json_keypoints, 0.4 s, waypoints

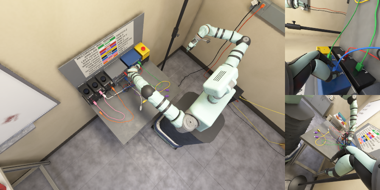R 398 -368 237, 0 0 -100, 27 96 0, 13, tips 12 21 105, 13 57 105, 5 36 62. L 664 53 141, 58 -6 -81, 8 100 -2, 5, tips 14 -27 104, 13 -51 105, 6 -37 53. Base. Camera 198 557 1304, 19 -29 -94, -74 -67 6
{"right": {"points": [398.4, -368.9, 356.7, 394.1, -384.2, 236.6, 402.8, -352.5, 236.7], "thumb": [12.1, 21.4, 104.6], "index": [12.8, 57.2, 105.4], "middle": [5.4, 36.3, 62.4]}, "left": {"points": [594.0, 61.0, 238.6, 664.6, 65.6, 140.9, 662.5, 41.0, 141.4], "thumb": [14.0, -26.6, 103.9], "index": [13.0, -50.6, 105.5], "middle": [5.5, -37.3, 53.1]}, "base": [0.0, 0.0, 0.000]}

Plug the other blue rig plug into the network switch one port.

{"right": {"points": [399.1, -368.7, 356.4, 394.6, -384.2, 236.4, 403.4, -352.4, 236.5], "thumb": [12.2, 21.1, 104.7], "index": [12.7, 57.7, 105.4], "middle": [5.4, 36.6, 62.2]}, "left": {"points": [595.6, 61.3, 237.8, 666.5, 68.7, 140.1, 664.0, 38.8, 140.6], "thumb": [14.2, -22.3, 104.0], "index": [13.1, -54.9, 105.7], "middle": [5.5, -37.3, 53.3]}, "base": [-0.1, -0.1, 0.000]}
